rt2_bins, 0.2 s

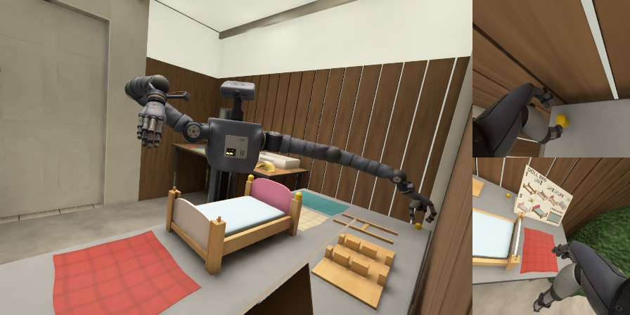R 443 -360 293, 0 0 -100, 100 0 0, 96, tips 15 -12 123, 21 106 124, 4 106 125, -13 107 122, -28 104 102. L 488 854 54, 7 11 -99, -52 -84 -13, 44, tips 15 -17 124, 24 -76 125, 6 -76 125, -10 -40 66, -21 -39 59. Base. Camera 1195 -282 390, -95 26 -16, 24 96 13

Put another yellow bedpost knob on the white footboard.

0 128 128 128 128 128 128 0 128 128 128 128 128 128 128 128 128 128 128 128 128 128 128 128 128 128 128 128 128 137 128 128 128 128 128 128 128 128 128 128 128 128 128 128 128 128 128 128
